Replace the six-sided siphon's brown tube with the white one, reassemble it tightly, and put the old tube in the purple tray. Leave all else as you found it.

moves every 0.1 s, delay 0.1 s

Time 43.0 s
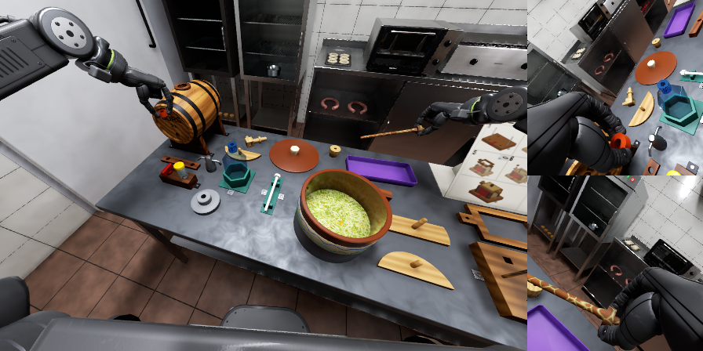C549 R620580367487597522509479597011t513521604i513551605m505538553r491535547l482535543e623538259 L430560361500600500433500426016t514478605i520450605m506448606r491464547l482464543e385531278 E503549

R534575500486520515500
R532570500487519514500
R525556500490516511500t502513497r500501500 Lt500485496m499509496
R518541500493511508500
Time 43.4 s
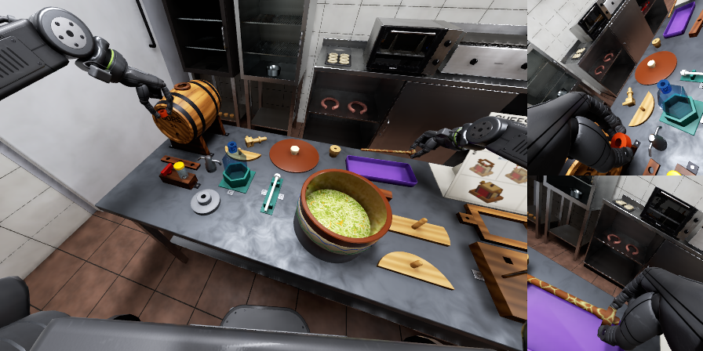C549 R630603367474596511532497595011t513521604i513551605m505538553r491535547l482535543e620545267 L430560361500600500433500426016t515478605i520450605m506448606r491464547l482464543e385531278 E503549

R510523499496507504500
hold
R501503499
hold
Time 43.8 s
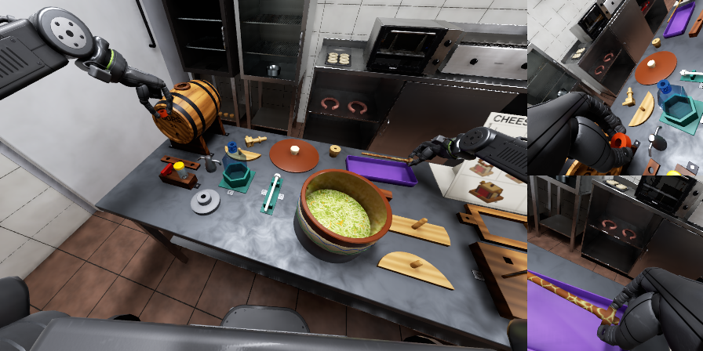C549 R634612367470595509539504592012t513520604i513551605m505538553r492536547l482535543e618551272 L430560361500600500433500426016t514478605i520450605m506448605r491464547l482464543e385531278 E503549

Lt499485496
hold
hold
hold
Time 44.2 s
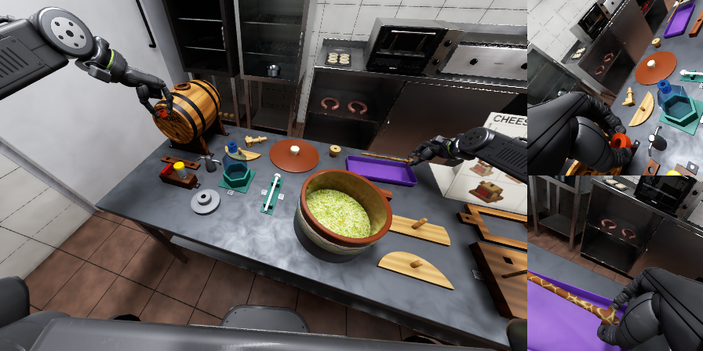C549 R634612367470595509539504592012t513520604i513551605m505538553r492536547l482535543e617551272 L430560361500600500433500426016t514478605i520450605m506448605r491464547l482464543e385531278 E503549

R498498498
hold
R498499499
hold
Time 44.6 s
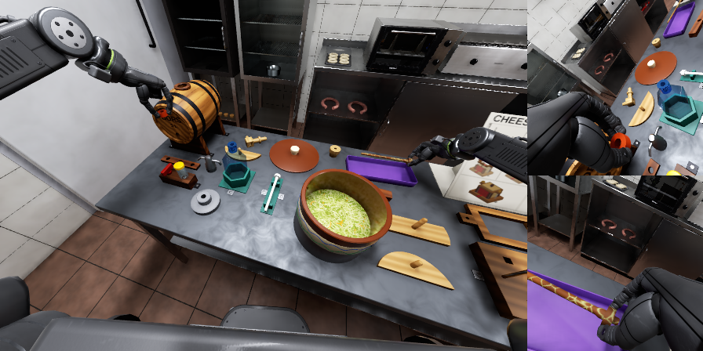C549 R634612367470595509539504592012t513520604i513551605m505538553r492536547l482535543e617551272 L430560361500600500433500426016t513478605i520450605m506448605r491464547l482464543e385531278 E503549

R499499499
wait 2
R499508497501500503500
R498518496503501505500
R498532495503501507500 Lt499485496i499505499
R498540495503501507500
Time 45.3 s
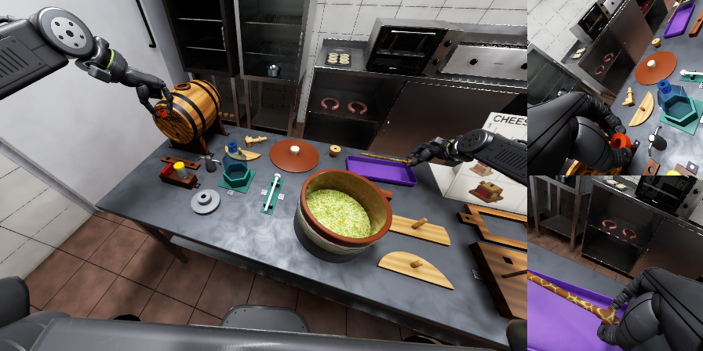C549 R633614367468594510539504592012t513520604i513551605m505538553r492536547l482535543e618552272 L430560361500600500433500426016t513478605i520450605m506448605r491464547l482464543e385531278 E503549

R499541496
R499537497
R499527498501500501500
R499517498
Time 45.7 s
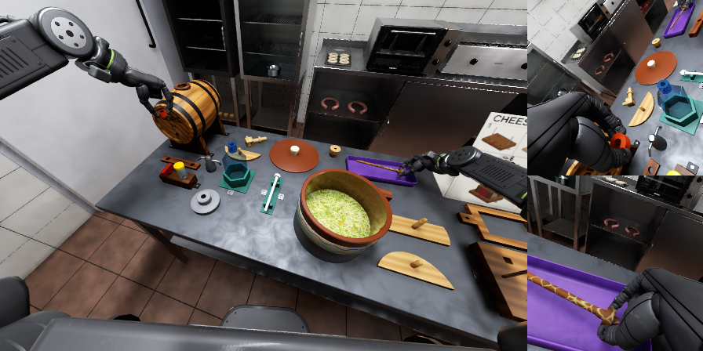C549 R633626366463592512540504592012t513520604i513551605m505538553r492536547l482535543e616560273 L430560361500600500433500426016t512478605i520450606m506448606r491464547l482464543e385531278 E503549

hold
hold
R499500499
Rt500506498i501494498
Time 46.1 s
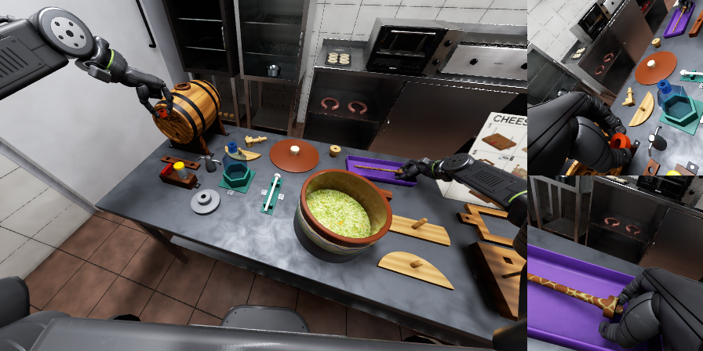C549 R633631366462592512540504592000t514528603i514542603m505538553r492536547l482535543e615564274 L430560361500600500433500426016t512478605i520450606m506448606r491464547l482464543e385531278 E503549

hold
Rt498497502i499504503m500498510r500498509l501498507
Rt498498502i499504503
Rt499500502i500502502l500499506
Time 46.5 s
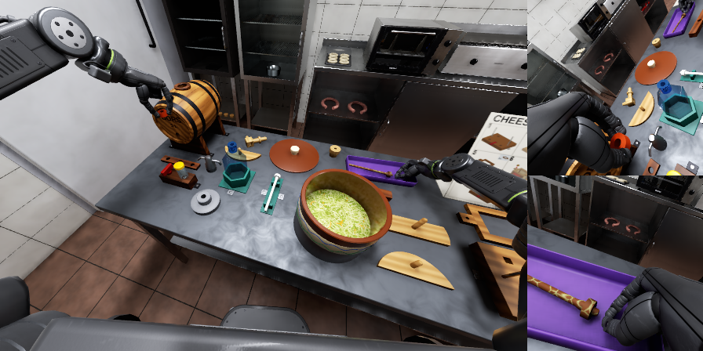C549 R633631366462592512540504592000t514530603i515541603m505537555r492535549l482534544e615564274 L430560361500600500433500426016t512478605i520450606m506448606r491464547l482464543e385531278 E503549

Rt500503501i500498500
Rt500499500i499503500
R500494500t500493500i498513500
R500488500t500487500i499519500
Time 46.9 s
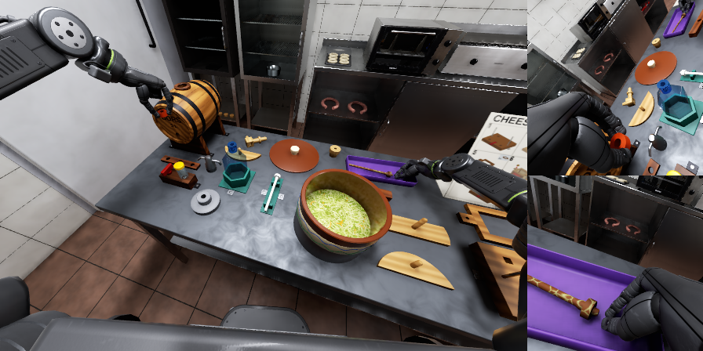C549 R633631366462592512540504592000t513530604i514543605m505536563r492534556l482533550e615564274 L430560361500600500433500426016t512478605i520450606m506448606r491464547l482464543e385531278 E503549

R500476501500500499500t500483500i499520500e503484500
R499465501499500497500t500482500i500519500e505474497
R491454500498497494500t500487500
R480449497496492492500
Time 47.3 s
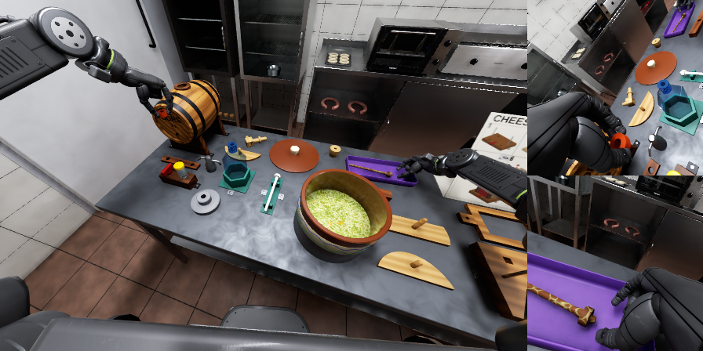C549 R633625367463592512540504592026t513513605i513566606m505536563r492534556l482533550e616560274 L430560361500600500433500426016t512478605i520450606m506448606r491464547l482464543e385531278 E503549

R461455496496484492500
R443465496497476493500
R429474497497469495500e498484502
R421480498497465496500e493486509
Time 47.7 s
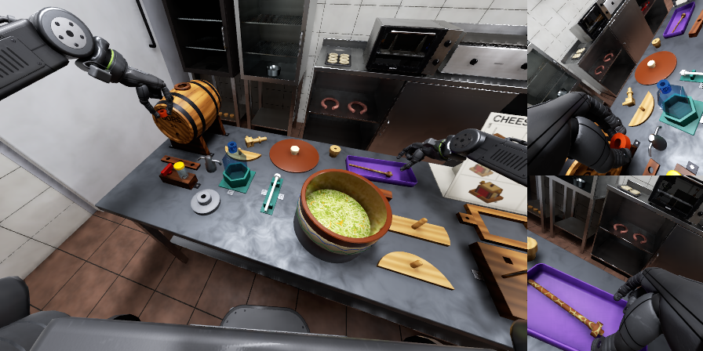C549 R623611366470595505527504596036t512506605i513573605m505536563r492534556l482533550e619549271 L430560361500600500433500426016t512478605i520450606m506448606r491464547l482464543e385531278 E503549

R417483498497463496500
R415484498497463497500
R414484497497463497500
R414485497497463497500
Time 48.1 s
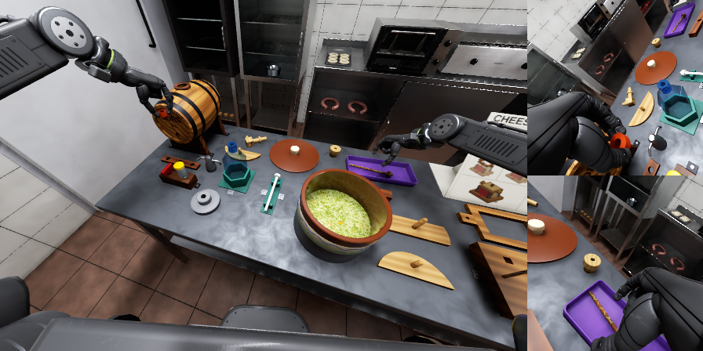C549 R599605366476597491490507599036t513506605i513573605m505536563r492534556l482533550e616545274 L430560361500600500433500426016t512478605i520450606m506448606r491464547l482464543e385531278 E503549

R414490497497463497500e473496533
R414495497498465497500e469497536
R414501497498467498500e465501537
R415506497498468498500e460504538
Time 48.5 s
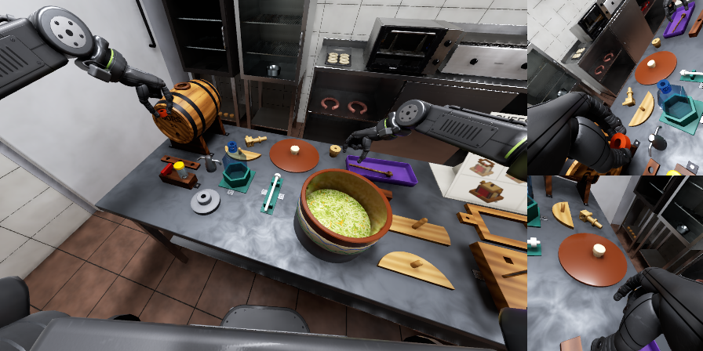C549 R573602365486597480453511588036t513506605i513573605m505536563r492534556l482533550e609543283 L430560361500600500433500426016t512478605i520450606m506448606r491464547l482464543e385531278 E503549

R415510496498469498500e454506540
R415511496498470498500 Lt501485496
R415512496498470498500
R416512496498470497500
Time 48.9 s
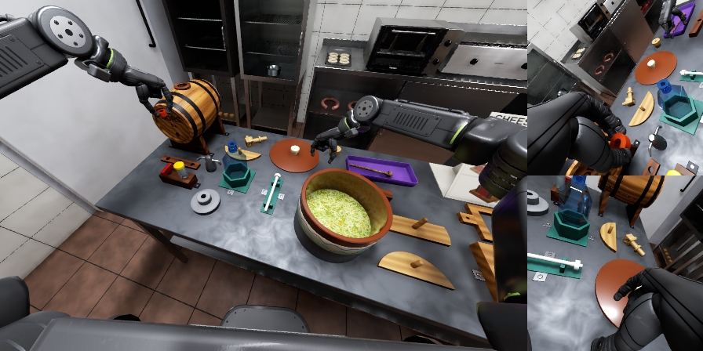C549 R546604364496597475427515566036t513506605i513573605m505536563r492534556l482533550e596544294 L430560361500600500433500426016t512478605i520450606m506448606r491464547l482464543e385531277 E503549

R420514496498471498500e432515531
R427516496498474498500
R445520496499481499500
R464524497500487499500
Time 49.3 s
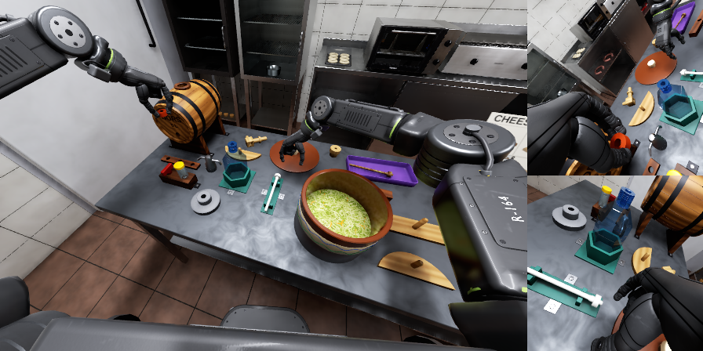C549 R521609363508596473410519540036t513506605i513573605m505536563r492534556l482533550e577549304 L430560361500600500433500426016t513478605i520450606m506448606r491464547l482464543e385531277 E503549

R482524497
R493520498
R498513498
R500506499
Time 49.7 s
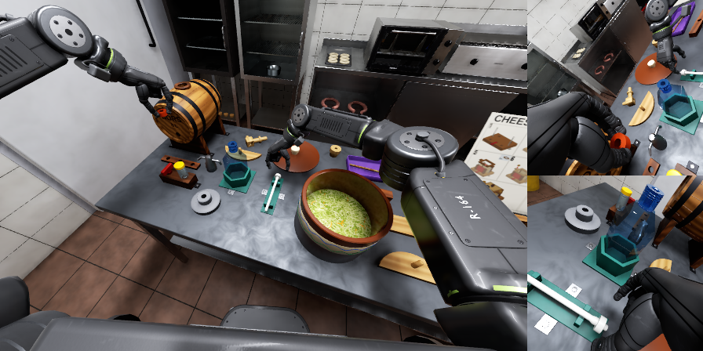C549 R512616362512596473406520529036t513506605i513573605m505536563r492534556l482533550e567554307 L430560361500600500433500426016t513478605i520450606m506448606r491464547l482464543e386531277 E503549

hold
hold
hold
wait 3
R502499498
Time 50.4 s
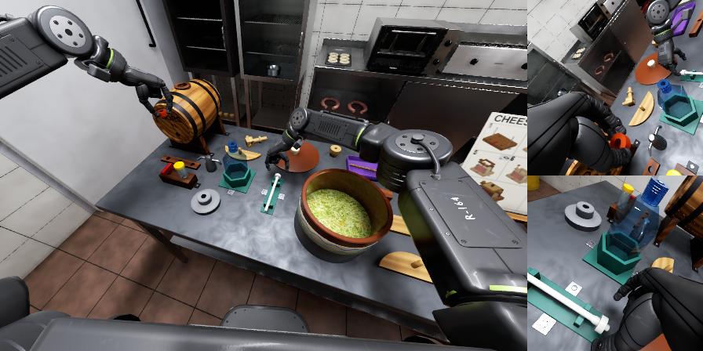C549 R512618362512596474406520529036t513506605i513573605m505536563r492534556l482533550e566555307 L430560361500600500433500426016t513478605i520450606m506448606r491464547l482464543e385531277 E503549

hold
hold
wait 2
R502503499t500505500i500495500
R502507499
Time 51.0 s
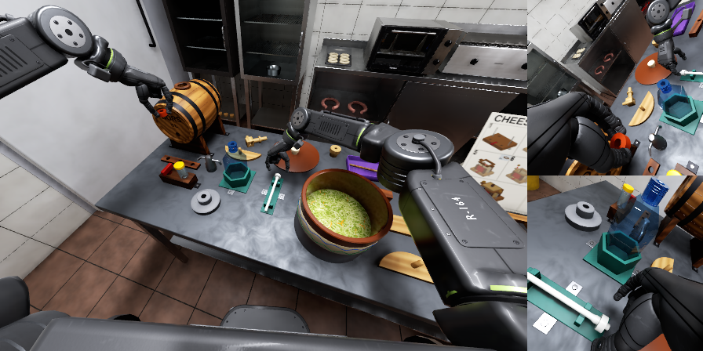C549 R512618362512596474406520529036t513506605i513573605m505536563r492534556l482533550e567555307 L430560361500600500433500426016t513478605i520450606m506448606r491464547l482464543e385531277 E503549

R501514499t500505500i500495500
R501519499499500500500t500504500i500495500
R501521499t500504500i500495500
R501521499t500504500i500495500
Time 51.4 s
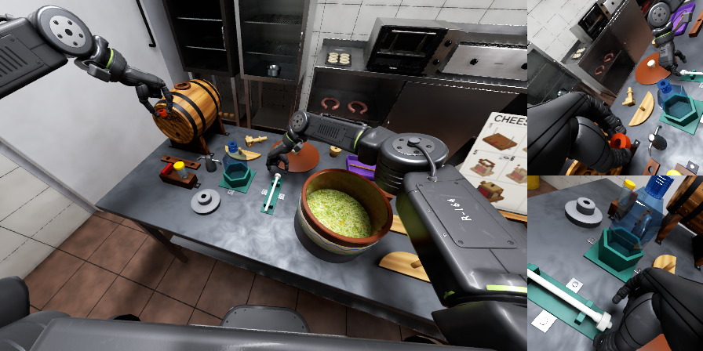C549 R512621363512596474406520529028t513511605i513567605m505536563r492534556l482533550e565558307 L430560361500600500433500426016t513478605i520450606m506448606r491464547l482464543e385531277 E503549

R501516499t500504500i500495500
R501512498t500504500i500495500
Rt500504500i500495500
Rt500505500i500495500
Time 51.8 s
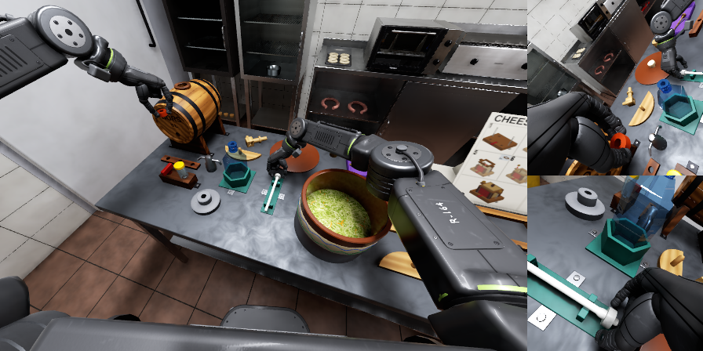C549 R512627363512595473406520529020t513516605i513560605m505536563r492534556l482533550e563562307 L430560361500600500433500426016t513478605i520450606m506448606r491464547l482464543e386531277 E503549

Rt500505500i500495500
Rt500505500i500495500
Rt500505500i500495500
Rt500501499i500498499
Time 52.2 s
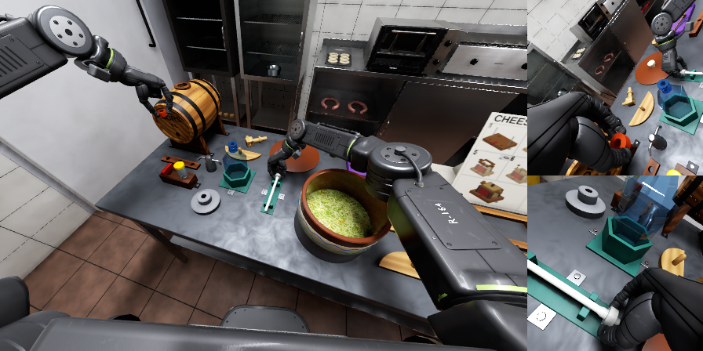C549 R512628363512596473406520529012t513521605i513555606m505536563r492534556l482533550e563562307 L430560361500600500433500426016t513478605i520450606m506448606r491464547l482464543e385531277 E503549

Rt500506498i501494498m500500499r500500499l500500499
Rt501511497i502489496m500500497r500500497l500500498
Rt501513497i502488496l501500498
Rm500500497l501501498
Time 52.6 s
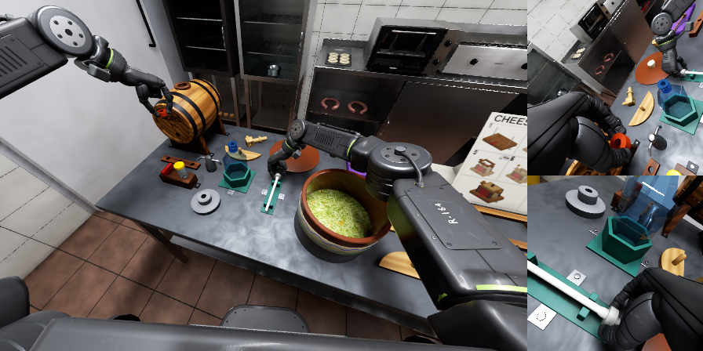C549 R512628362512596473406520529010t513522604i513553605m505536562r492534555l482533549e563562307 L430560361500600500433500426016t513478605i520450606m506448606r491464547l482464543e386531277 E503549

R501496499m500500497r500500498l501501498
R501492499r500500498
R500479498502499501500m500500497r500500498l500500498e505486502
R499464497504499500500
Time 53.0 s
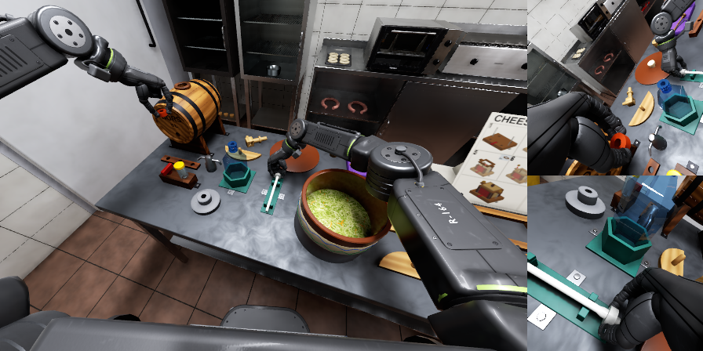C549 R512627363512595473406520529010t513522604i513553605m505536558r492534552l483534547e563562307 L430560361500600500433500426016t513478605i520450606m506448606r491464547l482464543e386531277 E503549

R495447494512496500500m500500497r500500498l500500498
R490435491520494500500
R485428487529491500500e537443487
R482426484535489501500m500501498r500501498l500501498e533439484
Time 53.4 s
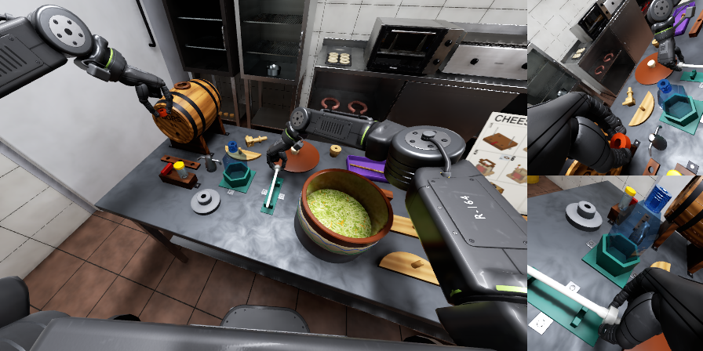C549 R511614362513598483406517528010t513522604i513553605m505537555r492534550l482534545e570551306 L430559361500600500433500426016t513478605i520450606m506448606r491464547l482464543e386531277 E503549

R480426482539488501500 Lt502485496m499509497
R479427481540487501500
R479427481540487501500
R479428482540487501500r500501499e509448476
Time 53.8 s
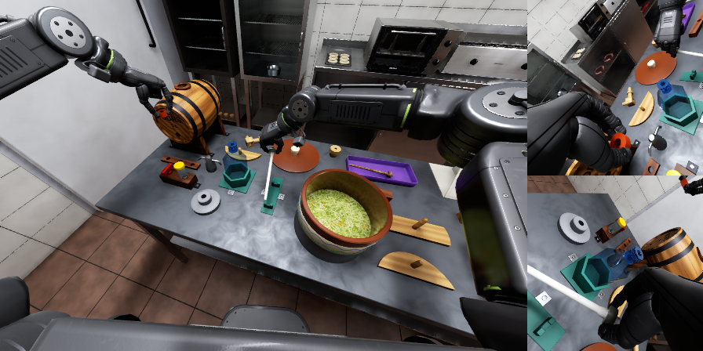C549 R505591359512596525403507521010t513522604i513553605m505537553r492535548l482535543e580532301 L430560361500600500433500426016t513478605i520450606m505448606r491464547l482464543e385531277 E503549

R476430485540487501500
R471433489540487500500
R463439497540487500500
R455443506540487500500
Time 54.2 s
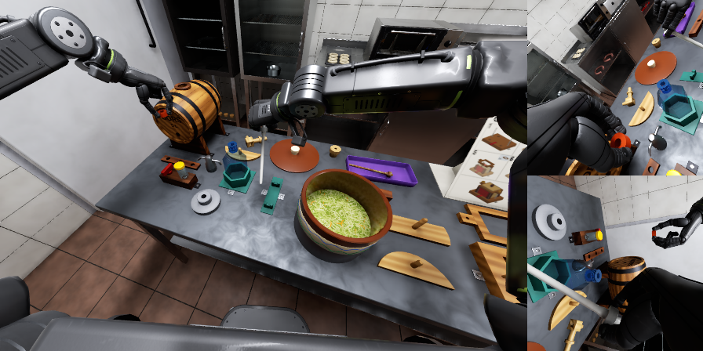C549 R497568357506576565400500509010t513522604i513553605m505537553r492536547l482535543e582517294 L430560361500600500433500426016t514478605i520450606m505448606r491464547l482464543e385531278 E503549

R449447513539487501500
R448451516538488501500 Lt500485496
R456463514532491501500
R468476510525493501500
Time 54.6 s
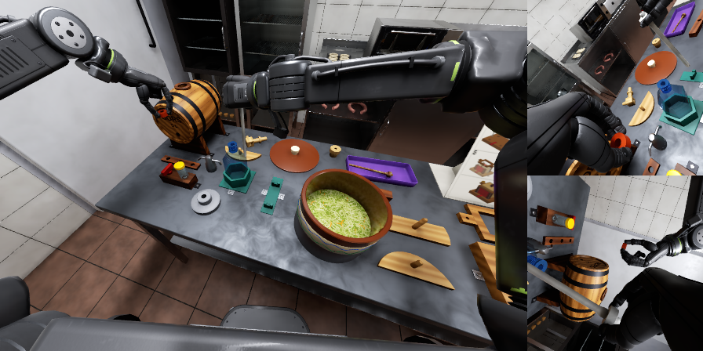C549 R482550360494543590400499495010t513522604i513553605m505537553r492536547l482535543e576518297 L430560361500600500433500426016t514478605i520450606m505448606r491464547l482464543e386531278 E503549

R481490506
R492499503
R498503501 Lt499486496
R500502500502500500500
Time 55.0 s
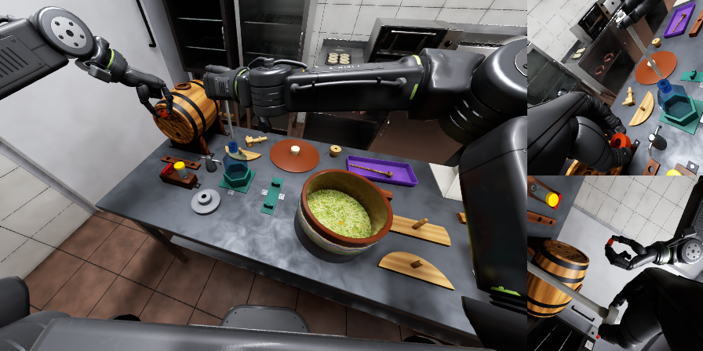C549 R473544363489523597401500488010t513522604i513553605m505537553r492536547l482535543e572523301 L430560361500600500433500426016t514477605i520450606m505448606r491464547l482464543e386531278 E503549

hold
hold
hold
hold
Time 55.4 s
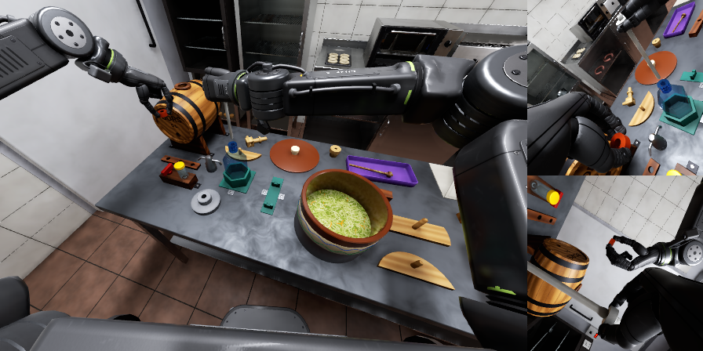C549 R473545363489522597401500488010t513522604i513553605m505537553r492536547l482535543e571524301 L430560361500600500433500426016t513477605i520450606m505448606r491464547l482464543e386531278 E503549

R502502499500500501500
R502505500
R502508500499500501500
R502510500499500502500t502512497i501489497
R502510499
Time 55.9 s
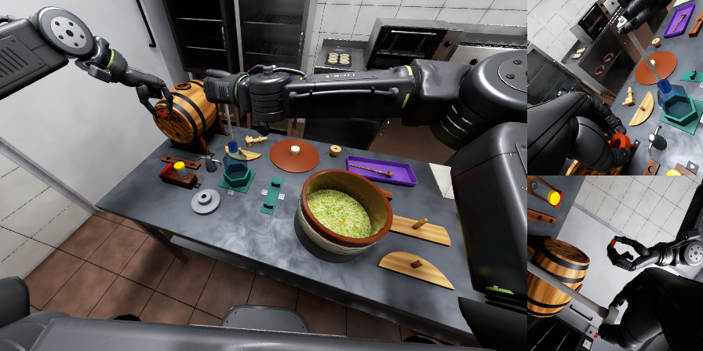C549 R473546364488522597401499488010t513522604i513553605m505537553r492536547l482535543e572526302 L430560361500600500433500426016t513477605i520450606m505448606r491464547l482464543e386531278 E503549

R501509499
R501508499
R501507499
R501506498
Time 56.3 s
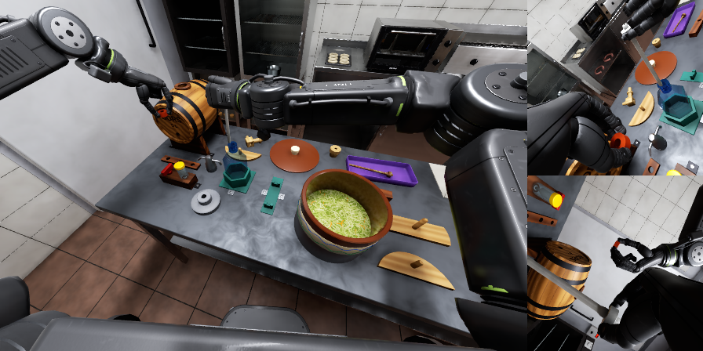C549 R473549364488523597401498488010t514522604i513553605m505537553r492536547l482535543e572529303 L430560361500600500433500426016t513477605i520450606m505448606r491464547l482464543e386531278 E503549

R501504498
hold
hold
R501502500
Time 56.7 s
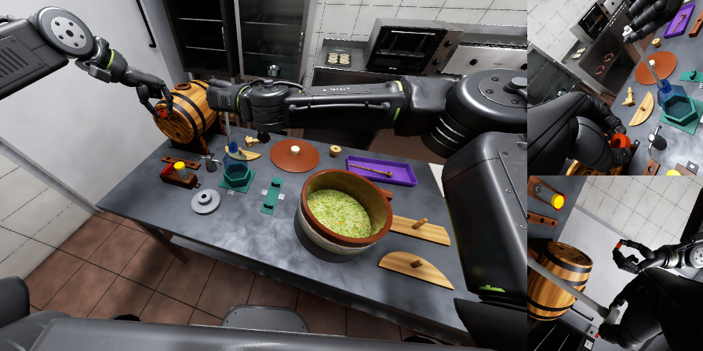C548 R473551364488522597401498488010t513523604i513553605m505537553r492536547l482535543e572531303 L430560361500600500433500426016t513477605i520450606m505448606r491464547l482464543e386531278 E503549

hold
hold
hold
R501499499
R501497499
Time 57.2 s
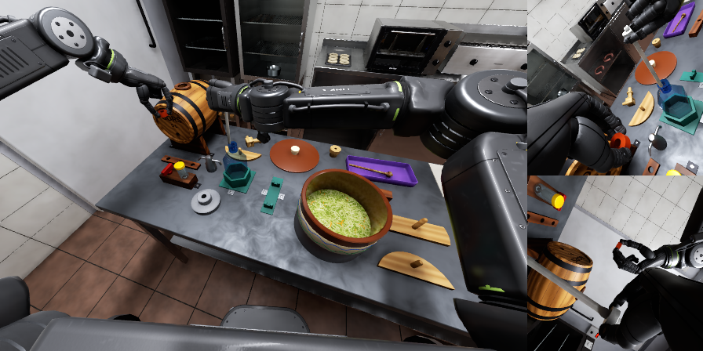C548 R473551364488522597401498488010t512523604i513553605m505537553r492536547l482535543e572531303 L430560361500600500433500426016t513477605i520450606m505448606r491464547l482464543e386531278 E503549

R501495499
R501493499
hold
hold
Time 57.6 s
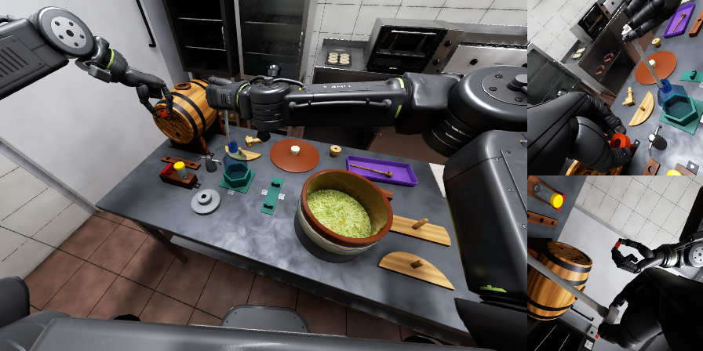C549 R473550364488523597401498488010t514523604i513553605m505537553r492536547l482535543e572530303 L430560361500600500433500426016t513477605i520450606m505448606r491464547l482464543e386531277 E503549

hold
hold
hold
R502499499500500498500 Lt499486496m500510495
R502499498500500496500
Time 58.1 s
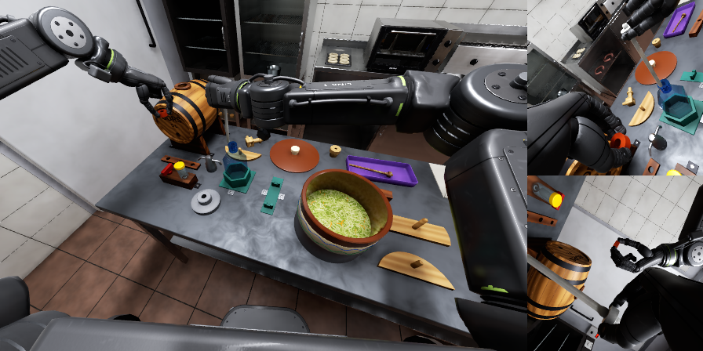C549 R473549364488523597401498488010t514523604i513553605m505537553r492536547l482535543e572529303 L430560361500600500433500426016t513477605i520450606m505448606r491464547l482464543e386531278 E503549

R502499498500500495500
R501501498500500494500
R501503498
R501505499
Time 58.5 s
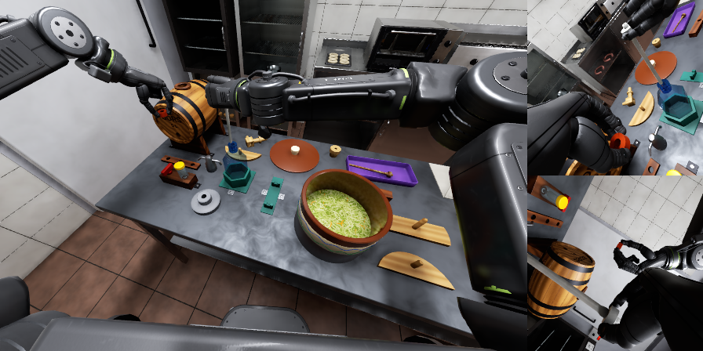C549 R473549364489523597401503488010t514523604i513553605m505537553r492536547l482535543e571526302 L430560361500600500433500426016t512477604i520450606m505448606r491464547l482464543e386531278 E503549

R501505499
R501505499t500512497
hold
hold
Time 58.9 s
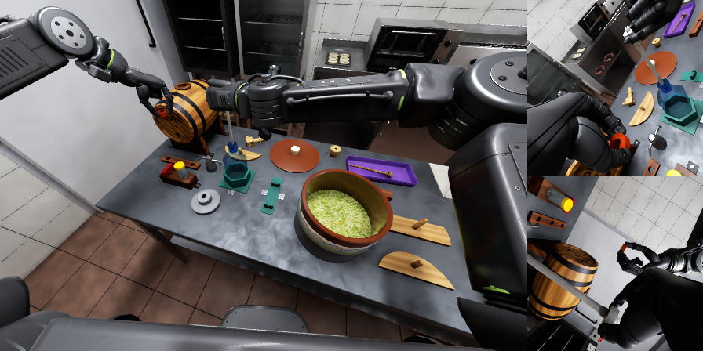C549 R473551364490523597401505488010t513523604i513553605m505537553r492536547l482535543e571526302 L430560361500600500433500426016t512477604i520450606m505448606r491464547l482464543e386531278 E503549

hold
hold
R501503498
R501507498e498505502
R501518498e499513504
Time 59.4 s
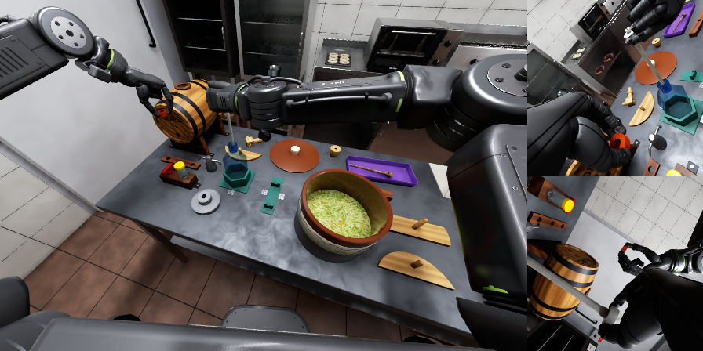C549 R473552364490523597401505488010t513523604i513553605m505537553r492536547l482535543e571527302 L430560361500600500433500426016t512477604i520450606m505448606r491464547l482464543e386531278 E503549

R501530499e499524507
R501545499e501537509
R501557499e500548510
R501564498e499556509
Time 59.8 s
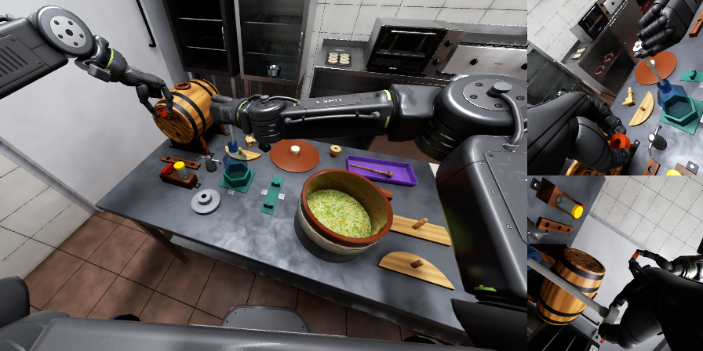C549 R473562364490523597401505488010t513523604i513553605m505537553r492536547l482535543e571532304 L430560361500600500433500426016t512478604i520450606m505448606r491464547l482464543e386531278 E503549

R501566498e499557507
R501559498e498551503
R501549497e497541501
R501533498 Lt501486496
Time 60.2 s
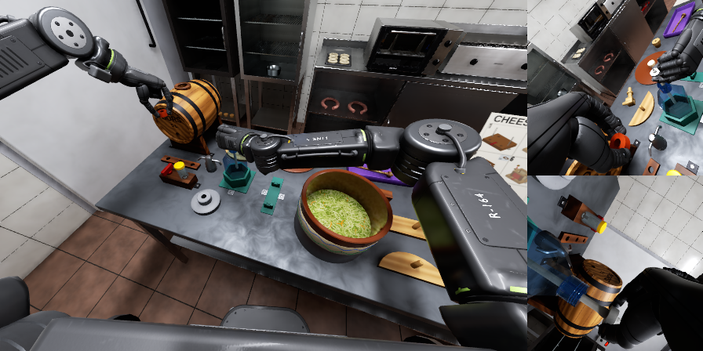C549 R473582364490523597401505488010t513523604i513553605m505537553r492536547l482535543e571549306 L430560361500600500433500426016t512478604i520450606m505448606r491464547l482464543e386531277 E503549

R501521498
hold
hold
R501501499
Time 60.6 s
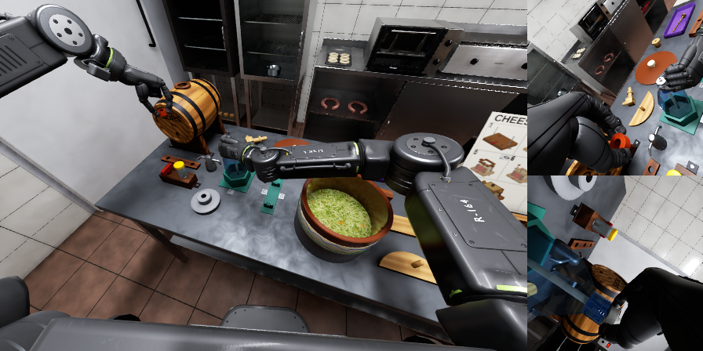C549 R473588364490523597401505488010t513523604i513553605m505537553r492536547l482535543e570556306 L430559361500600500433500426016t512478604i520450606m505448606r491464547l482464543e386531278 E503549

hold
Rt500509498i502490497
Rt500505499i501494498
Rt500503499i501496499
R501500499500499500500t500501500i500499500
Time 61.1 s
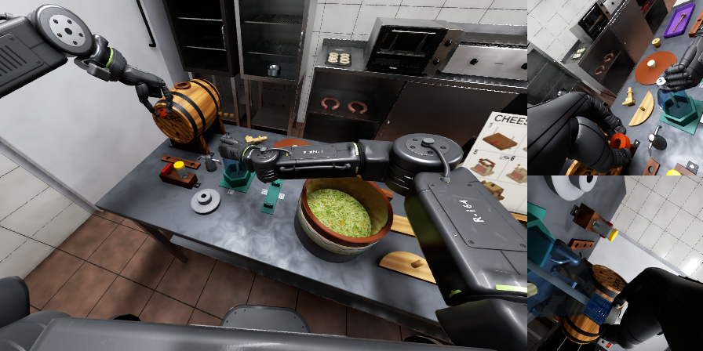C549 R473588364490523597401505488011t512522604i513554605m505537553r492536547l482535543e570557306 L430559361500600500433500426016t512478604i520450606m505448606r491464547l482464543e386531278 E503549

R501499499500498500500t501500500i500501500
Rt500499500
Rt500499500i500501500
Rt500498500i500502500
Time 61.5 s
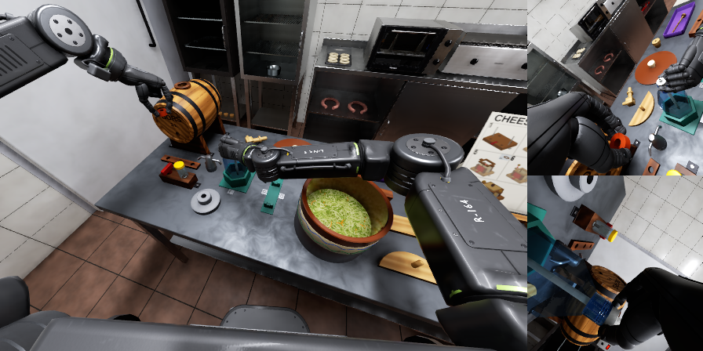C549 R473588364488523597401505487013t512521604i513555605m505537553r492536547l482535543e571557306 L430559361500600500433500426016t512478604i520450606m505448606r491464547l482464543e386531278 E503549

R501499498t500495500i500507500m500500501r500499501l500500501
R502499496t500490500i500512500m500499505r500498503l501498502
R502497492t500486500i500515500m500500505r500499505l500499503
R503494483500501500500t500490500m500500505r500499504
